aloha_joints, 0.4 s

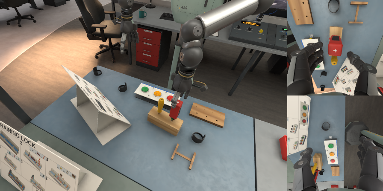R joints 128 53 -123 123 -77 18 -24, 444 -276 317, 0 1 -100, -100 -1 0, 126, tips 0 -73 145, 23 71 147, 0 71 147, -23 71 147. L joints 104 8 -121 59 -71 27 -45, 660 107 244, 0 -1 -100, 99 -13 0, 64, tips 0 42 145, 23 -40 147, 0 -40 147, -23 -41 146. Torso joints 834. Base. Camera 1148 154 759, -62 -28 -73, -44 90 2
[1.808, 0.139, -2.111, 1.035, -1.235, 0.463, -0.793, 0.51, 0.000, 0.042, 0.145, 0.023, -0.040, 0.147, 0.000, -0.040, 0.147, -0.023, -0.041, 0.146, 2.234, 0.923, -2.144, 2.154, -1.336, 0.307, -0.421, 1.00, 0.000, -0.073, 0.145, 0.023, 0.071, 0.147, 0.000, 0.071, 0.147, -0.023, 0.071, 0.147, 0.834, 0.000, 0.000, 0.000]

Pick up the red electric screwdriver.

[1.713, 0.134, -2.125, 1.007, -1.166, 0.398, -0.778, 0.51, 0.000, 0.042, 0.145, 0.023, -0.041, 0.147, 0.000, -0.041, 0.147, -0.023, -0.041, 0.147, 2.234, 0.923, -2.144, 2.155, -1.336, 0.307, -0.421, 1.00, 0.000, -0.073, 0.145, 0.023, 0.071, 0.147, 0.000, 0.071, 0.147, -0.023, 0.071, 0.147, 0.834, 0.000, 0.000, 0.000]
